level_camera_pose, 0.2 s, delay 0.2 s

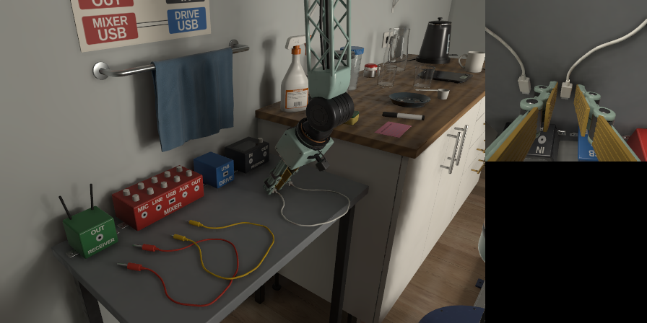R 83 554 995, -34 83 44, -79 0 -61, 30. Camera 584, -1 43 90, 100 3 0
R521638499466583544421500439030

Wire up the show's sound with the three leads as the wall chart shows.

R521638499465583544421500438000
